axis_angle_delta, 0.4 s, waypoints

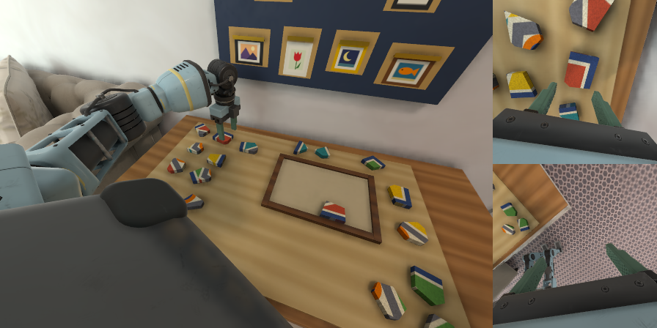R 376 -446 333, 0 0 -100, 0 -100 0, 110. L 575 502 59, 1 -1 -100, 98 18 0, 66. Base. Head 43 46. Camera 196 55 478, 51 48 -71, 68 -73 0

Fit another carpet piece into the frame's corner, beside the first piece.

right position: 0.0 0.0 0.0
left position: 0.1 0.9 -0.3; rotation: 0.33 0.00 0.94 1.8
base: 0.0 0.0 0.0
